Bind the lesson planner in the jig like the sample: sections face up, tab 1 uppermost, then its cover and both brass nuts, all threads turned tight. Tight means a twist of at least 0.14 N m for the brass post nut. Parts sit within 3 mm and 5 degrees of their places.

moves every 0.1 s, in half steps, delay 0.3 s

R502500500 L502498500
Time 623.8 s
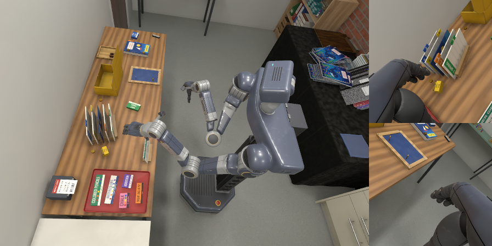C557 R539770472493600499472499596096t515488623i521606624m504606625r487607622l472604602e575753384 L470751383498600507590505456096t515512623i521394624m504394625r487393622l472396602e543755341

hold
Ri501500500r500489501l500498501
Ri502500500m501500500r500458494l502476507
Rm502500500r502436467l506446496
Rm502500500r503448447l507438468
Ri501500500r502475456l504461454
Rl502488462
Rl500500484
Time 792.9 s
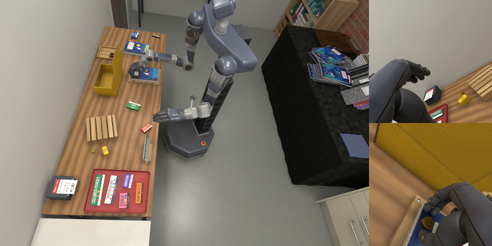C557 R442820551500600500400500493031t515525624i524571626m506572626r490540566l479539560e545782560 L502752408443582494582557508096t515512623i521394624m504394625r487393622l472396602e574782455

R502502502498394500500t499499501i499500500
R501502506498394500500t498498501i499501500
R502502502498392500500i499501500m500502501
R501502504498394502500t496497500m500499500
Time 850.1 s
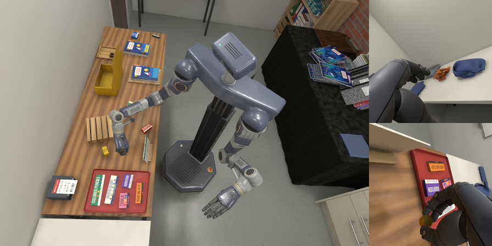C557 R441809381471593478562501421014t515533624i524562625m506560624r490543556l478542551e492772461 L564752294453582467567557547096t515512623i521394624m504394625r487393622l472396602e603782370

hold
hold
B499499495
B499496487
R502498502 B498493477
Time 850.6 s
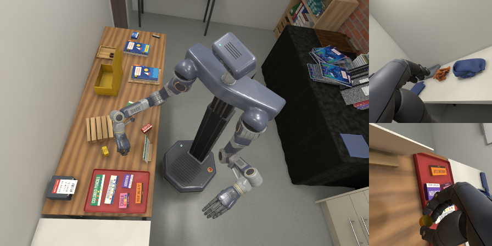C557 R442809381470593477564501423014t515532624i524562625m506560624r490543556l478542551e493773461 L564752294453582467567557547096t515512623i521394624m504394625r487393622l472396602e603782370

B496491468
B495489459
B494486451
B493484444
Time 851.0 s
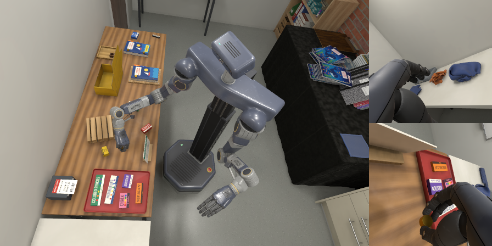C557 R439809389469593479560502420014t515532624i524562625m506560624r490543556l478542551e493773466 L557752296452582469569557544096t515512623i521394624m504394625r487393622l472396602e600782371

B492482438
B492481432
B491480427
B490479424
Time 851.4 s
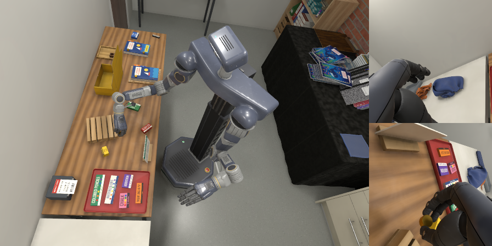C557 R432809418466593484547502412014t515532624i524562625m506560624r490543556l478542551e497773484 L534752308448582477575557533096t515512623i521394624m504394625r487393622l472396602e590782374

Rt500508498 B490478421
B490478420
B490478420
B490478421
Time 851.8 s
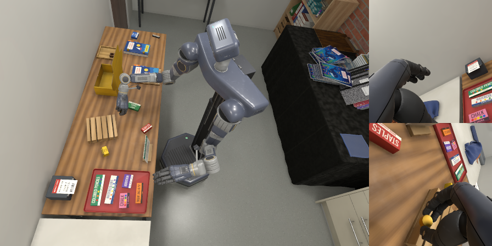C557 R430809460464593491526501404014t515532624i524562625m506560624r490543556l478542551e508773509 L505752330444582489581557515096t515512623i521394624m504394625r487393622l472396602e574782382

B490478422
B490479426
B491481430
B492482435
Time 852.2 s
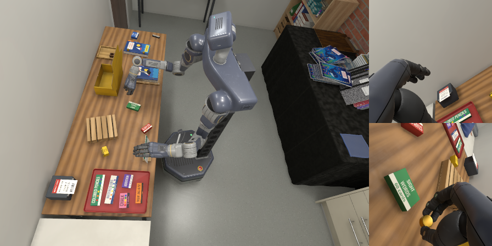C557 R439809505462593500502501400014t514532624i524562625m506560624r490543556l478542551e526773533 L480752361443582503582557495096t515512623i521394624m504394625r487393622l472396602e560782394

B493484441
B494486449
B495488457
B496490465
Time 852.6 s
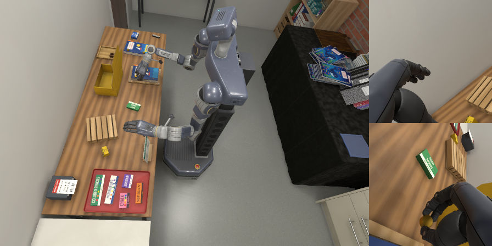C557 R455809541463593508481501402014t514532624i524562625m506560624r490543556l478542551e547773551 L465751391445582515579557478096t515512623i521394624m504394625r487393622l472396602e550782408

B497492473
B498495483
B499498492
hold
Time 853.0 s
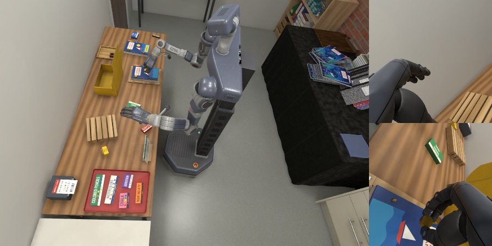C557 R468809561465593513469501405014t514532624i524562625m506560624r490543556l478542551e562773559 L459751411447582522576557468096t515512623i521394624m504394625r487393622l472396602e545782417

hold
hold
hold
hold
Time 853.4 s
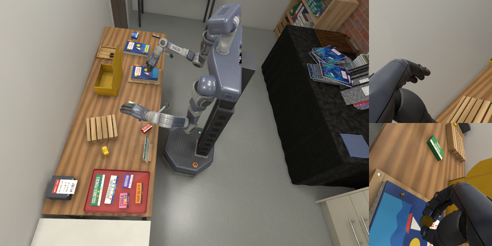C557 R471809564465593514467501406014t514532624i524562625m506560624r490543556l478542551e566773561 L458752414448582523575557467096t515512623i521394624m504394625r487393622l472396602e544782420

R505498497500494498500
R505498493503484494500
R506500491504476491500
R508500489504470489500
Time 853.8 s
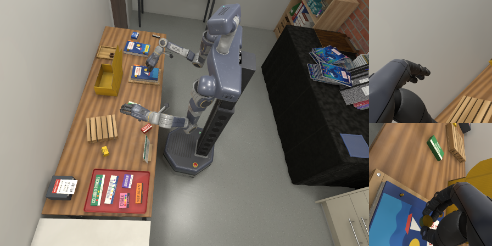C557 R471809564465593513468501405014t514532624i524562625m506560624r490543556l478542551e566773561 L458751414447582523575557467096t515512623i521394624m504394625r487393622l472396602e544782420

R511498486507460485500
R512500482507452483500
R512500480506442479500
R512500478507436477500
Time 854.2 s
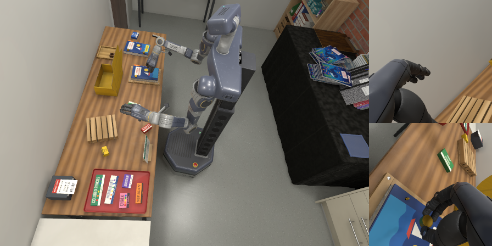C557 R472810562470595510487506401014t514532624i524562625m506560624r490543556l478542551e562769566 L458752414447582523575557467096t515512623i521394624m504394625r487393622l472396602e544782420

R510498478504434478500
R510500480502436480500t502510498i499493498
R507500483501444482500t502511497i499492498m500497499e431460501
R507500485501452484500t502507498i499494498m500499500e438464494
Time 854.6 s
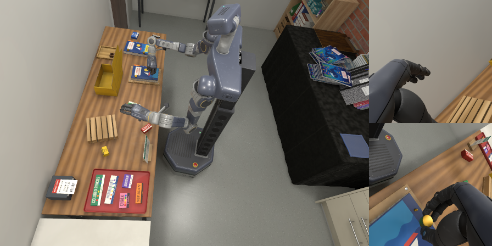C557 R475810557482598504533510406014t514532624i524562625m506560624r490543556l478542551e549761573 L458752414447582523575557467096t515512623i521394624m504394625r487393622l472396602e544782420

R507498487501460486500
R506498489500468490500
R503500493499478494500
R503500494499486496500
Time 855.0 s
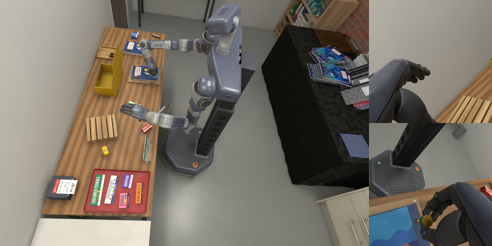C557 R477810553495600500569504427014t515532624i524562625m506561625r490543556l478542551e534752573 L458751414447582523575557467096t515512623i521394624m504394625r487393622l472396602e544782420

R503498496500492498500
hold
hold
R502518500
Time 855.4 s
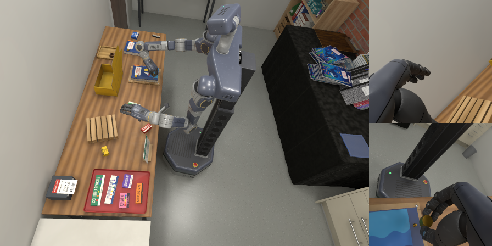C557 R477810552500600499579500439014t515532624i524562625m506561625r490543556l478542551e528750571 L458752414447582523575557467096t515512623i521394624m504394625r487393622l472396602e545782420

R504534501
R504534501
R502524500
R502518500
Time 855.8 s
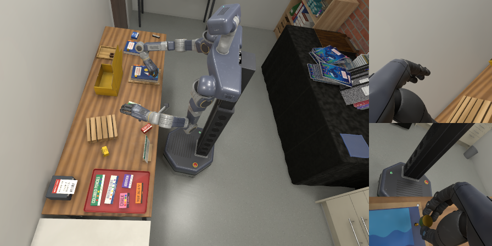C557 R477813552500600500579500439014t515532624i524562625m506561625r490543556l478542551e527750570 L459752414447582523575557467096t515512623i521394624m504394625r487393622l472396602e545782420

R502514498
R502508498
hold
Rt502509498i499493498m500498499
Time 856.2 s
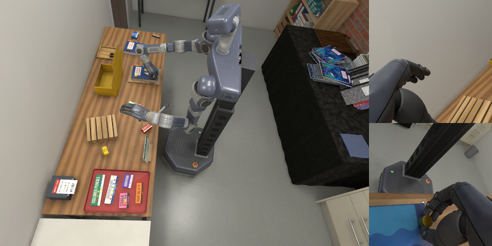C557 R477819552500600500579500439014t515532624i524562625m506561625r490543556l478542551e527751568 L458752414447582523575557467096t515512623i521394624m504394625r487393622l472396602e544782420

Rt502511497m500497499
R500500498500502500500t502512497i499492498
R500500498500518500500m500497499
R502502498500536500500m500496499
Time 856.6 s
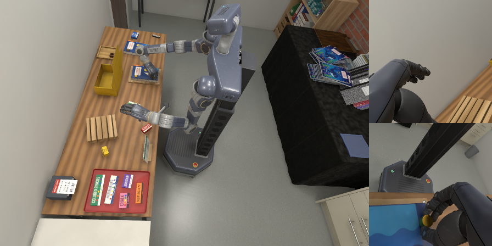C557 R477819552500600500579500439014t515532624i524562625m506560624r490543556l478542551e527752568 L459751414447582523575557467096t515512623i521394624m504394625r487393622l472396602e545782420

R502502498500560500500i498491497
R502502498500580500500e560530516
R502502498500588500500
R502502500500590500500
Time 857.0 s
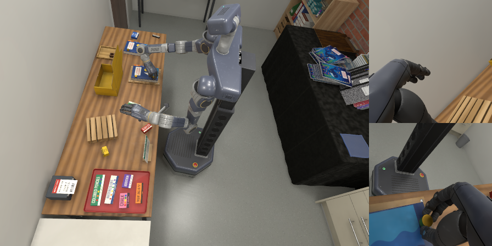C557 R477819552500600500567500425013t515533624i524562625m506559625r490543556l478542551e529753568 L458752414448582523575557467096t515512623i521394624m504394625r487393622l472396602e544782420

R502498500500588500500
R502496498500588500500e584548476
R502496498500588500500t502510497i499493498m500498498
R502496498500582500500t502512496i499492497m500497498
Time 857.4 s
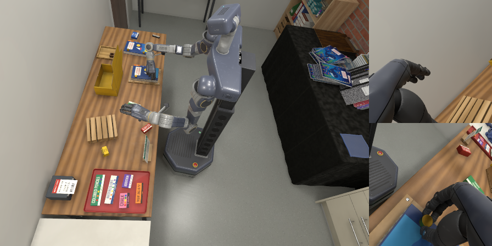C557 R477820552500600500507500400013t515532624i524562625m506560625r490543556l478542551e544761570 L458752414448582523575557467096t515512623i521394624m504394625r487393622l472396602e545782420

R500494498500550500500
R501494496500518500500
R500496498t504512497
hold
